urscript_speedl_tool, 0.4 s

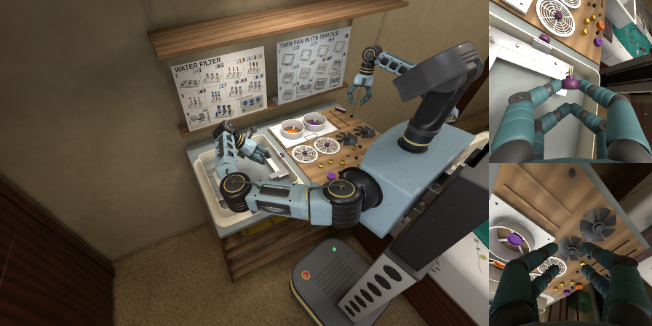R 533 649 1035, -8 98 -16, 91 0 -41, 33, tips 19 -24 131, 19 24 131, -19 24 131, -19 -24 131. L 45 703 700, 71 71 -1, 51 -52 -69, 18, tips 18 16 130, 19 -18 131, -19 -5 127, -19 5 127. Base. Camera 828, -4 72 70, 100 6 0

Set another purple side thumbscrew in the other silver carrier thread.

speedl(in_tool([0.000, 0.000, 0.000, 0.00, 0.00, 0.00]), a=5) # right
rq_move(180) # right
set_thumb([0.000, 0.000, 0.000]) # right
set_index([0.000, 0.000, 0.000]) # right
set_middle([0.000, 0.000, 0.000]) # right
set_ring([0.000, 0.000, 0.000]) # right
speedl(in_tool([-0.010, -0.008, -0.013, 0.02, 0.00, 0.03]), a=5) # left
rq_move(249) # left
set_thumb([0.000, 0.000, 0.000]) # left
set_index([0.000, 0.000, 0.000]) # left
set_middle([0.000, 0.000, 0.000]) # left
set_ring([0.000, 0.000, 0.000]) # left
set_base([0.000, 0.000, 0.000])
